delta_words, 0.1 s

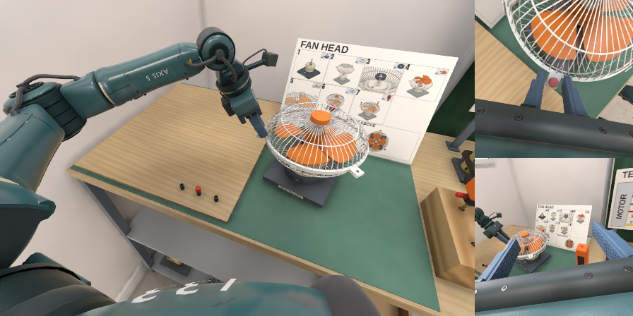R 423 88 73, -12 7 99, 99 -8 13, 110. L 56 321 429, 46 89 6, 14 -1 -99, 26. Base. Head 23 45. Camera 1343, 0 70 71, 100 0 0

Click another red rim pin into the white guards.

L up 9 B500500500 E500500
